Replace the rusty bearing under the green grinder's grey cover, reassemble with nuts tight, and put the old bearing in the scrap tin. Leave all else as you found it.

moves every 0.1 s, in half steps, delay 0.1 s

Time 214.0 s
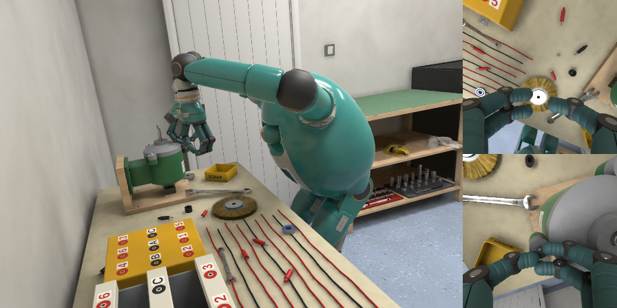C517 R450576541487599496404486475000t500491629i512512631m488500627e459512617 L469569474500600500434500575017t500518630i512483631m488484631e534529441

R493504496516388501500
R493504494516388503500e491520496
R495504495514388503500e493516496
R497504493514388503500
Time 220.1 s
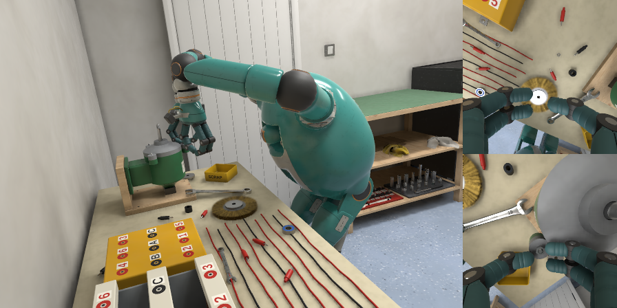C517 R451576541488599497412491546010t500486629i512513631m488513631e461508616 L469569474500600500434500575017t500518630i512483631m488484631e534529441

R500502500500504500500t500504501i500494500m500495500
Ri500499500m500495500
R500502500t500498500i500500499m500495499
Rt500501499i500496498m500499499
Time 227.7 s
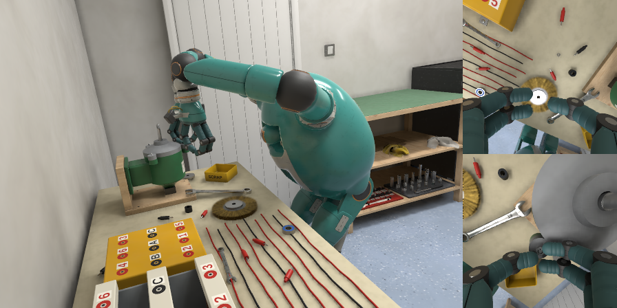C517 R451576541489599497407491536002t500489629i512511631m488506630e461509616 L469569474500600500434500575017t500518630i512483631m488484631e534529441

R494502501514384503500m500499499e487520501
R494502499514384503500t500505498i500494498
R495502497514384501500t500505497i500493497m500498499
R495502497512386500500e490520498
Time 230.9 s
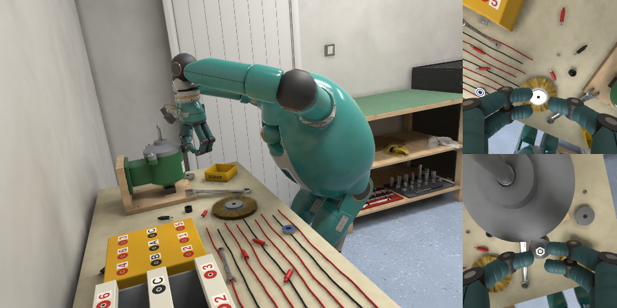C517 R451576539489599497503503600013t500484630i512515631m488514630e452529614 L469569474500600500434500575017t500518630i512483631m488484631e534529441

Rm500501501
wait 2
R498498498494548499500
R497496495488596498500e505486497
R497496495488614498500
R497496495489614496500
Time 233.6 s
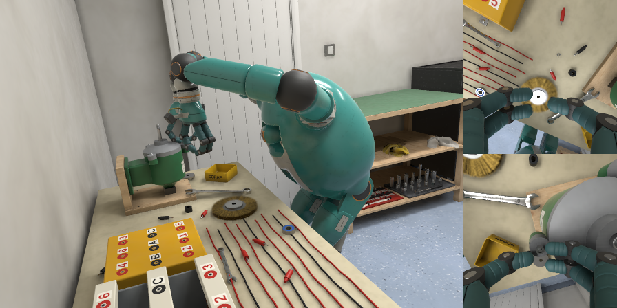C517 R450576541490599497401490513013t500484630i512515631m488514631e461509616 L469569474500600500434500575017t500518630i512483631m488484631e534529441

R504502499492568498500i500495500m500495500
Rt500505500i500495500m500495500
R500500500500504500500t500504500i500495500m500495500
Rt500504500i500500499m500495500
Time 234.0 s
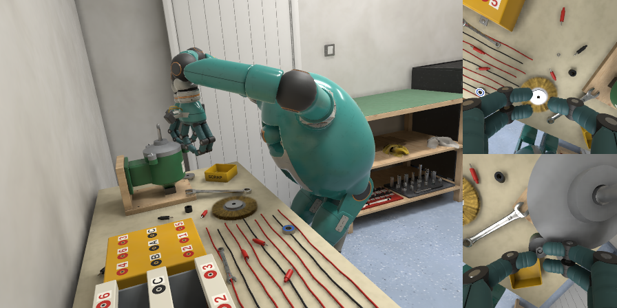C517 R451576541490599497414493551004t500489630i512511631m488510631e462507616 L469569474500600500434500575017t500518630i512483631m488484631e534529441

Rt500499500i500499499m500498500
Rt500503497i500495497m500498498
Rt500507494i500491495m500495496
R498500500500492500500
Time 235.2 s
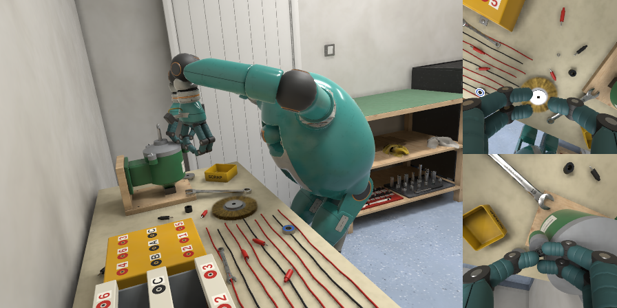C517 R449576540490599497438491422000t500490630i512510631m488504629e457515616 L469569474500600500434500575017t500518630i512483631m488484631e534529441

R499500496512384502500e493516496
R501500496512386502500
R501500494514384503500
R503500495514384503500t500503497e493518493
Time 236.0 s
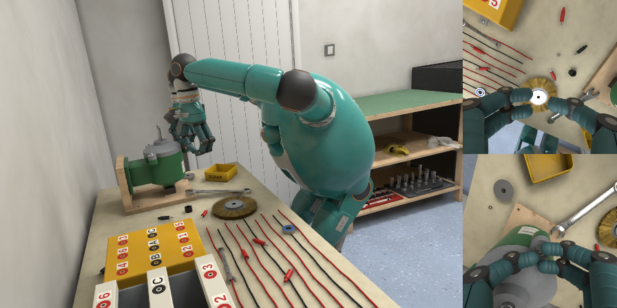C517 R449576538490599497587507451000t500490630i512509631m488504629e454523614 L469569474500600500434500575017t500518630i512483631m488484631e534529441

R505500497512384502500
R507500497511384504500
R506500499510384502500e496512501
R506500501512384502500
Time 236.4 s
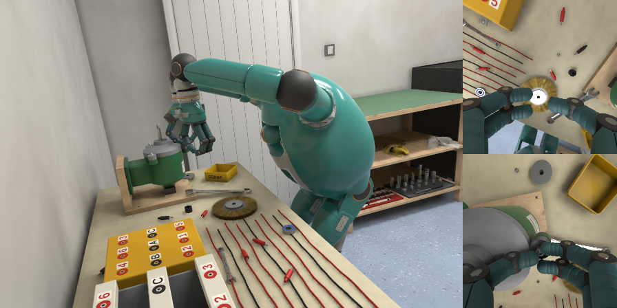C517 R450576538490599497596511525000t500490630i512509631m488504629e453525613 L469569474500600500434500575017t500518630i512483631m488484631e534529441

R506500501512386502500
R505500503512384502500e496512499
R505500503512384502500
R504500503510392502500t500502498i500497499m500501500e498506502
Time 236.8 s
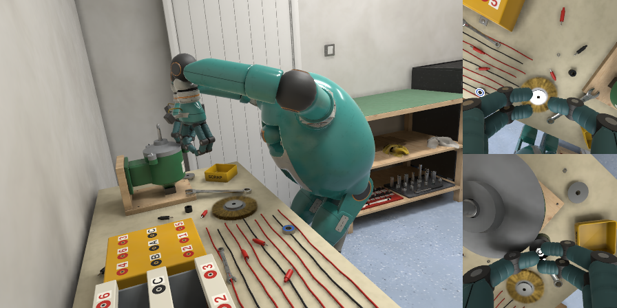C517 R451576539490599497543507590000t500490630i512509631m488504629e453528614 L469569474500600500434500575017t500518630i512483631m488484631e534529441

R504500503506432501500t500501499i500499499m500501500
Rt500499500i500501500
Rt500498500i500502500m500502500
R500500498500500500500t500496500i500503500m500503500
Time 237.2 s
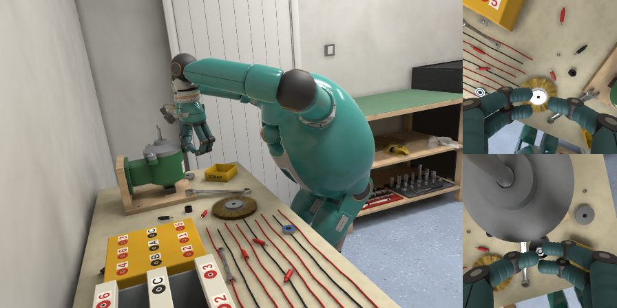C517 R451576539490599497504504600001t500490630i512511631m488504629e452529614 L469569474500600500434500575017t500518630i512483631m488484631e534529441

Rt500495500i500504500m500505500
R500500500i500505499m500508501
hold
Ri500501500
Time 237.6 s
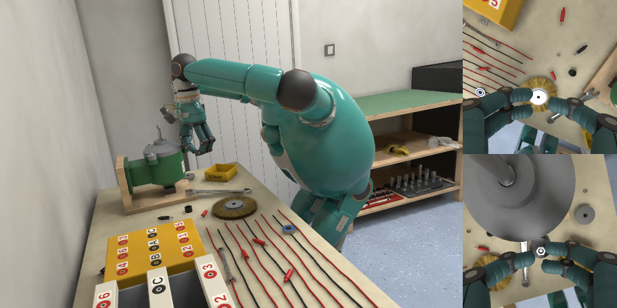C517 R451576539490599497504504600011t500485630i512516630m488511629e452529614 L469569474500600500434500575017t500518630i512483631m488484631e534529441

Ri500499500m500503501
hold
hold
R498498498496548499500
R499496496492594498500
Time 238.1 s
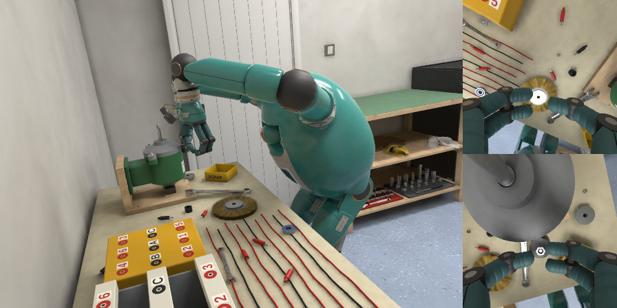C517 R451576539490599497504504600013t500485630i512515631m488514630e452529614 L469569474500600500434500575017t500518630i512483631m488484631e534529441

R497496495488612498500e505486497
R495498495488612498500
R495498497488614498500e506482499
R496500499489614496500
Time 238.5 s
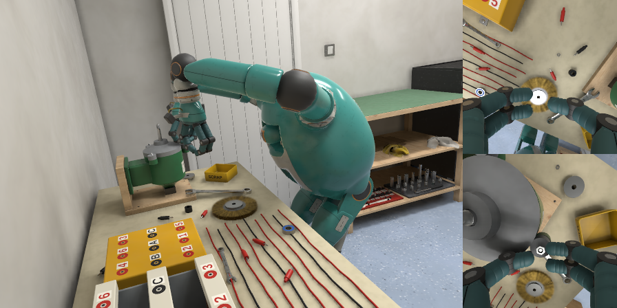C517 R451575538490599497579510561013t500485630i512515630m488514630e453526613 L469569474500600500434500575017t500518630i512483631m488484631e534529441

R494498499488614498500
R494500501490614498500e505486503
R494498501490614498500
R495498503488612498500
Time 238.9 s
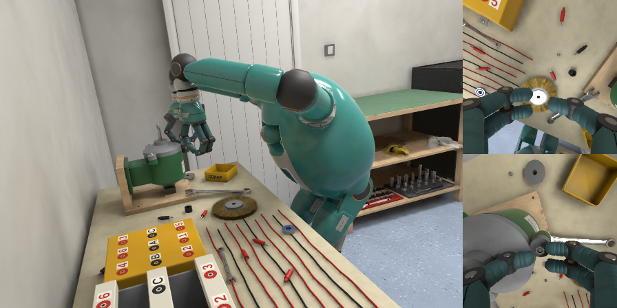C517 R449575538490599497597509480013t500485630i512515630m488514630e454523613 L469569474500600500434500575017t500518630i512483631m488484631e534529441

R495500503488614498500e505486505
R497500505489614496500
R499500506489614496500e507482507
R499500506490614498500
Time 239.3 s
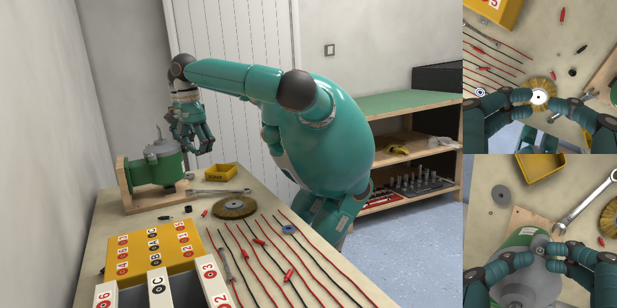C517 R449575539491600497549502413013t500485630i512515630m488514630e455520615 L469569474500600500434500575017t500518630i512483631m488484631e534529441

R499500506490614498500
R501500506490612498500e509480506
R501500506490612498500
R503500505488614498500
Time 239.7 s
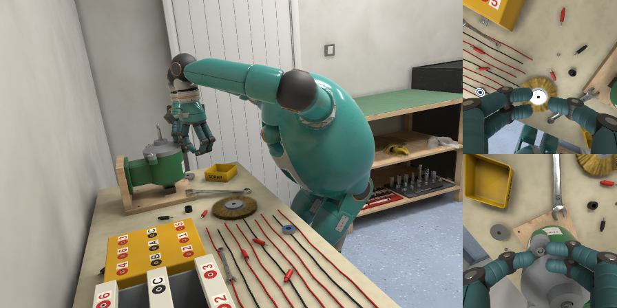C517 R449575540490600498477496403013t500485630i512515630m488514630e457517615 L469569474500600500434500575017t500518630i512483631m488484631e534529441

R505502503488614498500e509480504
R505504503490614498500
R506504501490612498500e515474499
R506504501490604498500t500505500i500496500m500496500
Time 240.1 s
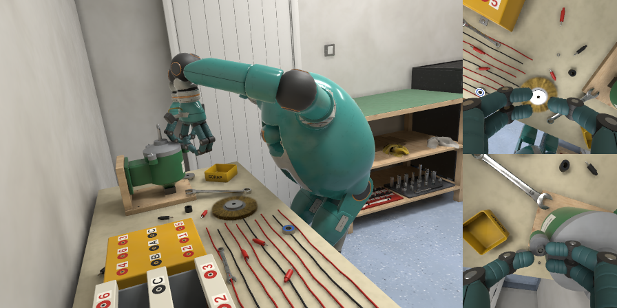C517 R450575541491600498407490463013t500485630i512515630m488514630e459511616 L469569474500600500434500575017t500518630i512483631m488484631e534529441

R502500500494566499500i500495500m500495500
R500502500498524500500t500505500i500495500
Rt500504500i500495500m500495500
R502500500500500500500t500499500i500501500m500495500
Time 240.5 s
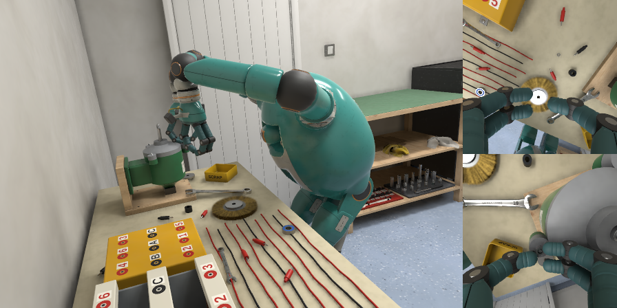C517 R450576541491600498400491503005t500489630i512511631m488510630e460510616 L469569474500600500434500575017t500518630i512483631m488484631e534529441

Ri500501500
R500502500t500501498i500497498m500499499
Rt500504498i500495498m500500499
R500500500500492500500m500500499
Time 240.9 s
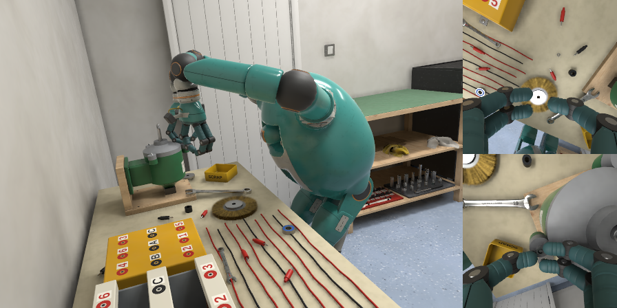C517 R450576541491600497400491503003t500489630i512512631m488506630e460510616 L469569474500600500434500575017t500518630i512483631m488484631e534529441

R498500500504454501500
R496500499508412502500i500495498e489518502
R494500499510392502500t500504498m500499500
R495500497510388502500t500504497i500494497m500498499e488522498
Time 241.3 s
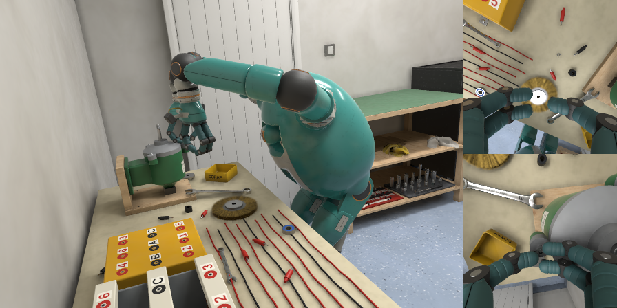C517 R450575541491600497405490469002t500490629i512511631m488506629e459512616 L469569474500600500434500575017t500518630i512483631m488484631e534529441

R495500495512388502500t500505497i500493497
R497500495512388502500m500498499e493516494
R499502496510386502500t500506496m500498499
R499502494510386502500
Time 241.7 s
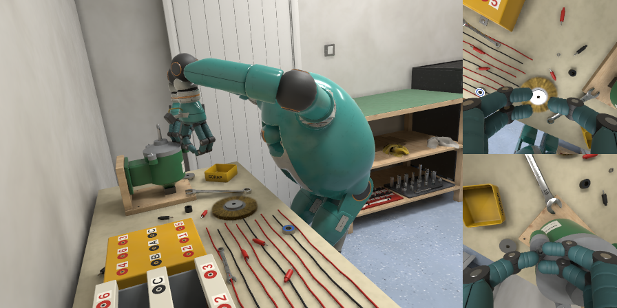C517 R449575540491600497459494409001t500490630i512511631m488505629e457516616 L469569474500600500434500575017t500518630i512483631m488484631e534529441

R501502494512388502500t500507495i500492496m500498499e493516493
R501502494512388502500
R503502495510388502500t500508495i500491496m500498499e495514495
R503502495510388502500
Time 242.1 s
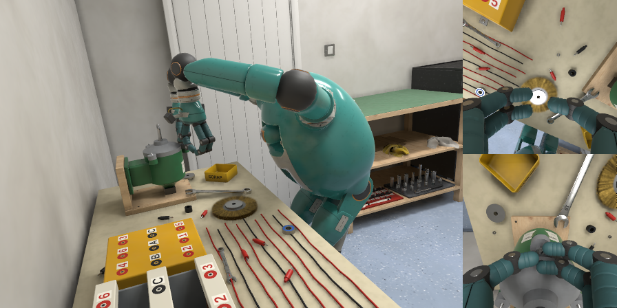C517 R449575539491600497551502414000t500490629i512511630m488503628e455521614 L469569474500600500434500575017t500518630i512483631m488484631e534529441

R505502495512388502500t500509494i500490496m500498499
R505502497512388502500t500510493i500489495m500498499e495514495
R507502497510388502500
R506502499510388502500t500511493i500488495m500498499e496510497
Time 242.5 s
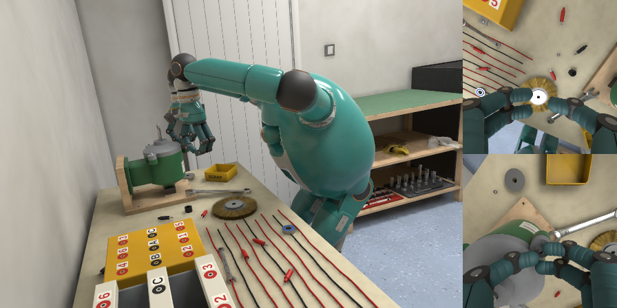C517 R449575538491600498595508470000t500490630i512511631m488501627e454524613 L469569474500600500434500575017t500518630i512483631m488484631e534529441

R506502499510388502500t500512492m500497498
R506502501510394502500t500509494i500490496m500498499
R504502501506434501500t500503498i500496499m500499500
R502502500502476500500t500499500i500501500m500501500
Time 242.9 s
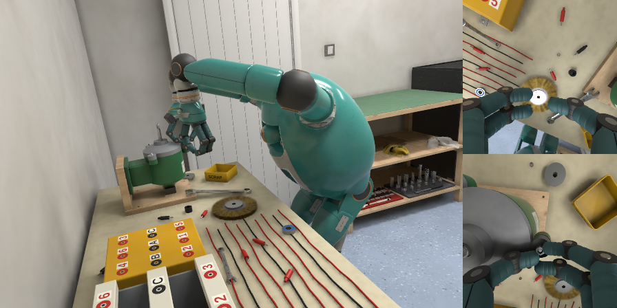C517 R451575538491600497583509555000t500491630i512511631m488501627e453527613 L469569474500600500434500575017t500518630i512483631m488484631e534529441

Rt500497500i500502500m500503500
Rt500496500i500504500m500504500
Rt500495500i500505500m500505500
Rt500496500m500510502
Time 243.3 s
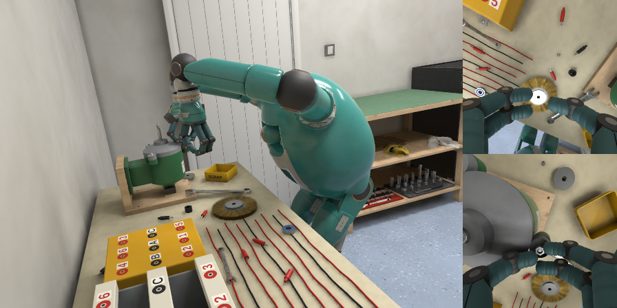C517 R451575538491600497580509559003t500488630i512513631m488503627e453527613 L469569474500600500434500575017t500518630i512483631m488484631e534529441

Ri500500499
Rm500508503
R500500500
Ri500499500
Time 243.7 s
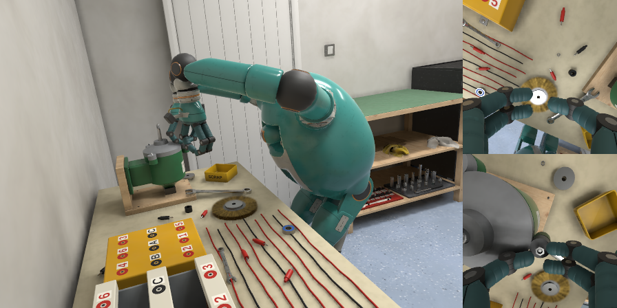C517 R451575538491600497581509559012t500484630i512515630m488513630e453527613 L469569474500600500434500575017t500518630i512483631m488484631e534529441

hold
hold
R498498500496540499500e504488501
R496494499492580500500
R494492499490596500500
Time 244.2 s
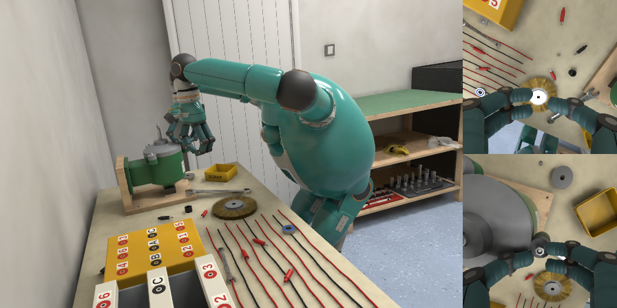C517 R450575538491600497591510541013t500484630i512514630m488514630e453525613 L469569474500600500434500575017t500518630i512483631m488484631e534529441

R494496501490598498500e505484503
R494502501490598498500
R496506501490596498500
R497508504490596498500e504490503
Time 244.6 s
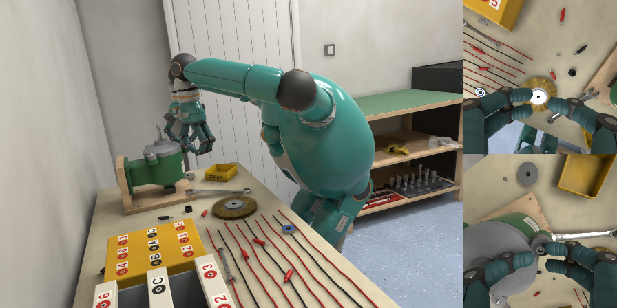C517 R449575538490599497597509478013t500484630i512514630m488514630e454523614 L469569474500600500434500575017t500518630i512483631m488484631e534529441

R497506504492590500500t500505499i500496500m500496500e505486505
R498502502494558501500i500495500m500495500
Rt500505500i500495500
Rt500504500i500495500m500495500
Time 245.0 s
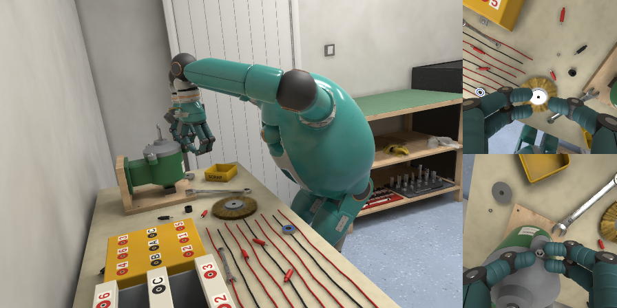C517 R449576538489599497567505426006t500488629i512511631m488511631e455521614 L469569474500600500434500575017t500518630i512483631m488484631e534529441

Rt500501500i500501500m500495500
Rt500498500i500501500m500495500
Rt500500499i500498499m500500499
Rt500503498i500495498m500500499
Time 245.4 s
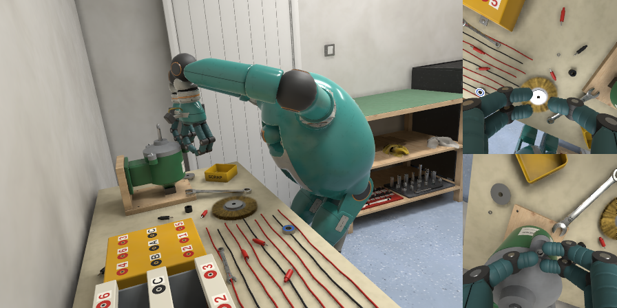C517 R449576538489599497567505426003t500488629i512511631m488505631e455521614 L469569474500600500434500575017t500518630i512483631m488484631e534529441

Rt500505497i500494497m500499498
Rt500503498i500496498m500500499
R500500500500494500500t500502500i500497499
R502500498506454501500
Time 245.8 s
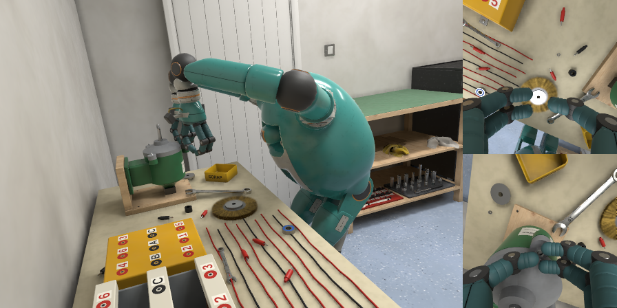C517 R449576538489599497567505426000t500490628i512510630m488505629e455521614 L469569474500600500434500575017t500518630i512483631m488484631e534529441

R505500497510412502500e497510495
R505502497512394502500t500502499
R507502497512390502500t500503498i500496498m500499500e496510497
R506502499512390502500i500495498
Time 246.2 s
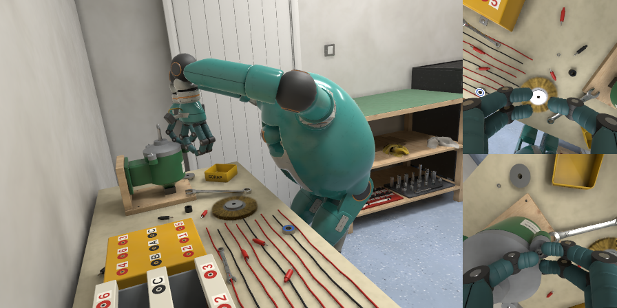C517 R449576538489599497598510481001t500490629i512510631m488506629e454524614 L469569474500600500434500575017t500518630i512483631m488484631e534529441

R506502499512390502500t500504498m500498500
R506502501512388502500e496512501
R505502503512396502500t500503498i500496498
R504500503508436502500t500501500i500499500m500501500
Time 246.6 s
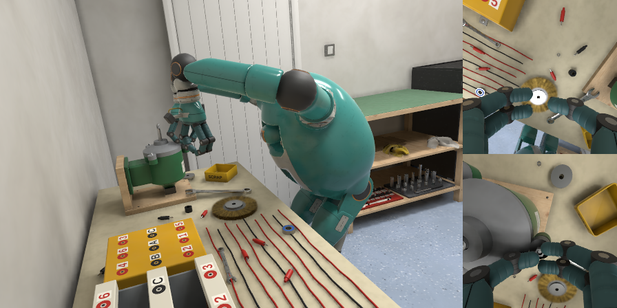C517 R451576538489599497574510566000t500490629i512509631m488504629e453527614 L469569474500600500434500575017t500518630i512483631m488484631e534529441

R500500500502476500500t500499500i500501500m500502500
R500500498500496500500t500497500i500502500m500504500
Rt500496500i500503500m500505500
Rt500495500i500504499m500505500
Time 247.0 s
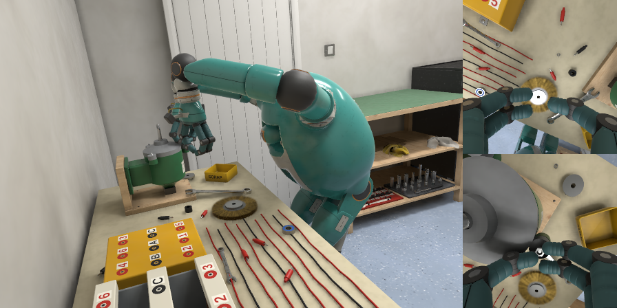C517 R451576538489599497567510574003t500489629i512511631m488507629e453527614 L469569474500600500434500575017t500518630i512483631m488484631e534529441

Rt500495500i500505499m500507501
Rm500506502
Ri500502500m500505501
Rt500499501m500503501
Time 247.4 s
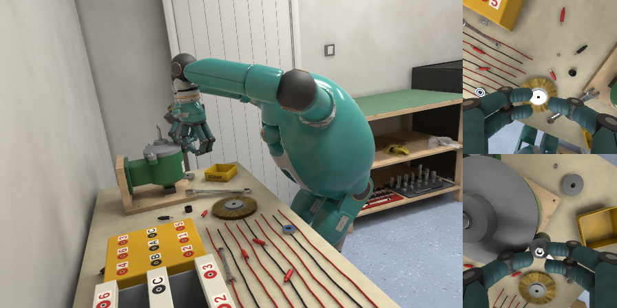C517 R451576538489599497567510574014t500483629i512516630m488513630e453527613 L469569474500600500434500575017t500518630i512483631m488484631e534529441

R500500500500500498500
R500500500504496489500
R500500502506494479500
R500502500504496482500
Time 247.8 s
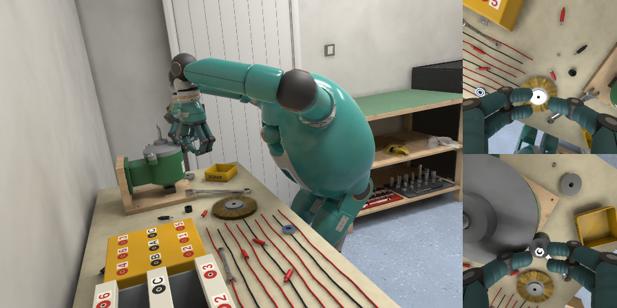C517 R451576538497600499566502575016t500483630i512516630m488515630e453528612 L469569474500600500434500575017t500518630i512483631m488484631e534529441

R500502500
hold
hold
R496500501502540500500e504488501
R496500501502582500500
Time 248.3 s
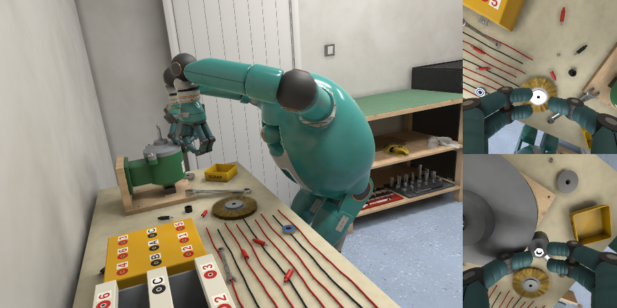C517 R451576538500600499568500574016t500483630i512516630m488515630e453528612 L469569474500600500434500575017t500518630i512483631m488484631e534529441

R493504503502598502500
R491508504502600500500e504488503
R491508504500600498500e504488503
R491510504500602498500e504488503
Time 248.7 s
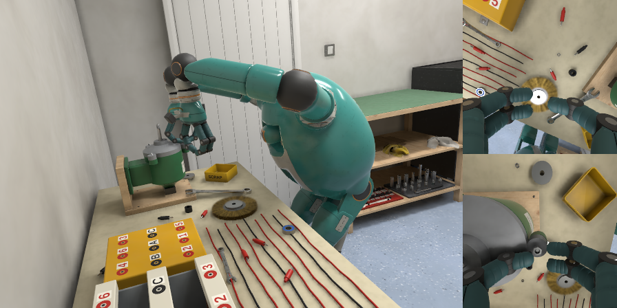C517 R451575538499600500599501512014t500484628i512516630m488515630e454525612 L469569474500600500434500575017t500518630i512483631m488484631e534529441

R491510502500602498500t500497501e504490503
R493508503500600498500t500497502e504488499
R495508503500600498500e504488499
R493504503500600500500e505486503
